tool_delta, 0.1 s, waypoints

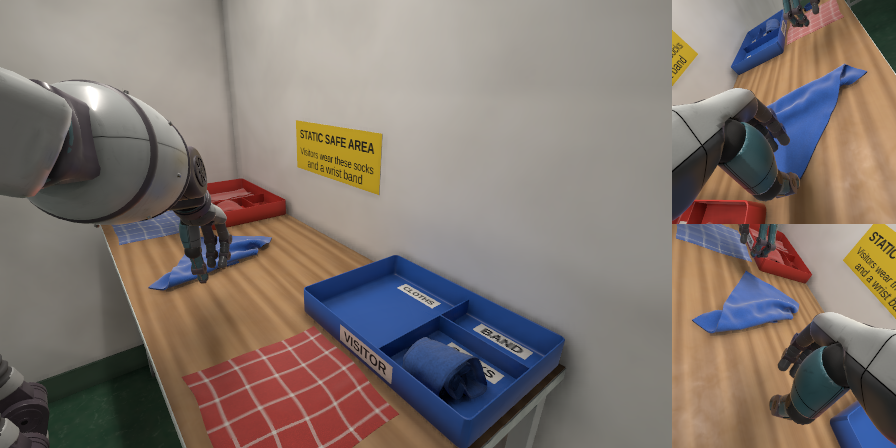R -260 356 674, 0 100 0, 10 -1 100, 39, tips 22 28 153, 30 87 154, 6 88 154. L -462 369 1065, 0 100 0, -85 0 53, 45, tips 21 -26 153, 30 -91 155, 6 -91 154. Base. Camera 477, 0 36 93, 100 -1 0

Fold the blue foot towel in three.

R506515495500500500499t500500500i500500500m500500500 L495492500500500500494t500496499i500503500m500502500 B500500500
